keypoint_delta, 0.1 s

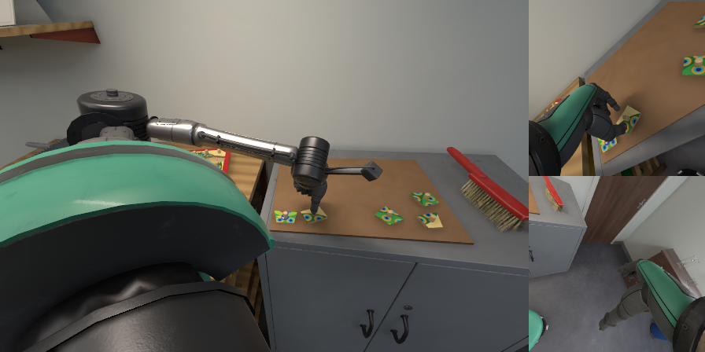R 397 154 -206, 0 100 -1, 87 0 50, 96, tips 15 -12 123, 21 106 124, 4 106 125, -13 107 122, -28 104 102. L 98 402 411, 0 100 1, -20 1 -98, 15, tips 15 -26 124, 15 -68 126, 6 -43 74, -10 -41 66, -21 -39 60. Base. Head 60 35. Camera 1359, -4 60 80, 100 7 0

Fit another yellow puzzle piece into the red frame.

R500500500t500500500i500500500r500500500 L500503500501499505500499496t500500500i500500500m500500499r500499499l500500500 B500500500 E500500
